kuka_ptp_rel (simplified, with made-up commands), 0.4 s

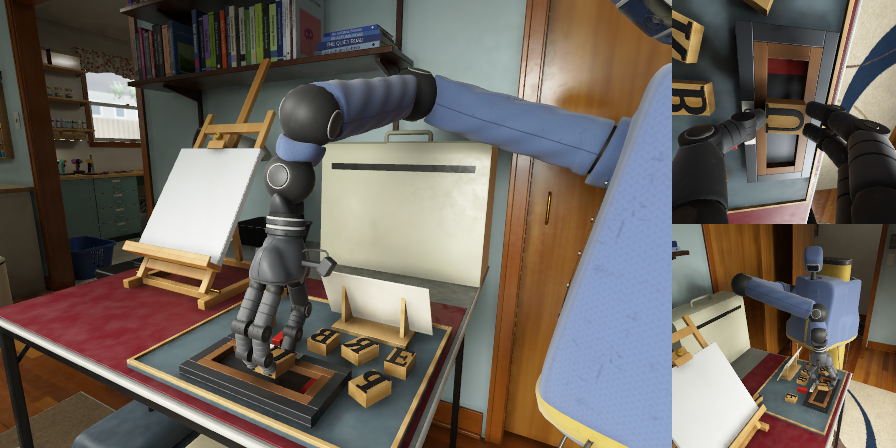R joints 111 -17 -94 100 -67 16 98, 443 421 61, -5 15 -99, -39 91 16, 46, tips 0 -33 176, 15 35 178, -15 35 178. Torso joints 405. Base. Camera -9 672 361, 76 -62 -20, -63 -78 0

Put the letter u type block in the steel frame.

PTP_REL {A1 0.87, A2 -3.26, A3 -0.43, A4 -2.90, A5 -3.87, A6 1.48, A7 -0.83}
GRIP(31.0)
SET_torso({t1 1.5})
